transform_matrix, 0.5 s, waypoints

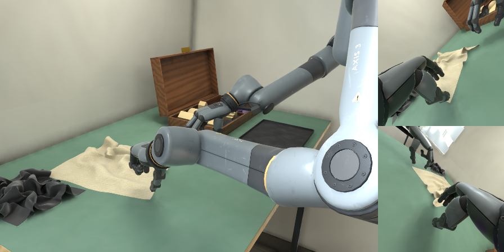R 483 -73 836, 20 20 -96, 61 74 28, 44, tips 17 16 123, 26 77 125, 6 77 124, -13 40 67. L 485 185 827, 28 -15 -95, -85 42 -32, 44, tips 17 -17 123, 26 -77 125, 6 -77 124, -13 -40 66. Base. Camera 42 745 1224, 48 -81 -34, -85 -52 4
right matrix: -0.768 0.609 0.196 0.483 0.639 0.744 0.196 -0.073 -0.026 0.276 -0.961 0.836; gripper: 0.044; thumb: 0.017 0.016 0.123; index: 0.026 0.077 0.125; middle: 0.006 0.077 0.124; ring: -0.013 0.040 0.067
left matrix: -0.446 -0.850 0.279 0.485 -0.895 0.420 -0.150 0.185 0.011 -0.316 -0.949 0.827; gripper: 0.044; thumb: 0.017 -0.017 0.123; index: 0.026 -0.077 0.125; middle: 0.006 -0.077 0.124; ring: -0.013 -0.040 0.066
base: 0.000 0.000 0.000

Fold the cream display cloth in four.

right matrix: -0.956 0.294 0.008 0.525 0.294 0.955 0.030 -0.062 0.002 0.031 -1.000 0.860; thumb: 0.016 0.016 0.123; index: 0.027 0.077 0.125
left matrix: -0.480 -0.874 0.074 0.504 -0.877 0.477 -0.049 0.179 0.007 -0.088 -0.996 0.834; index: 0.027 -0.077 0.125; ring: -0.013 -0.040 0.067
